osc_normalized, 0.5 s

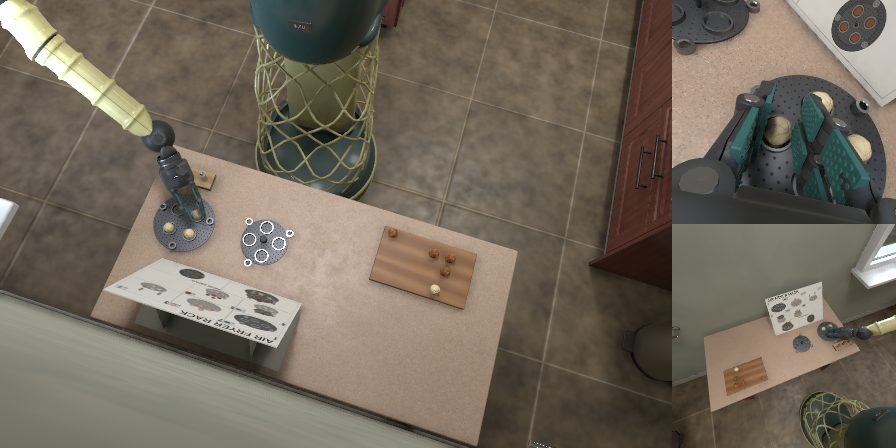R 620 -231 46, 62 46 -63, 59 -81 0, 27. Camera 1051 211 1442, -32 -3 -95, -18 98 3

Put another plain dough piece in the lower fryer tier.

[-0.003, 0.003, -0.002, 0.000, 0.000, 0.000, 0.34]
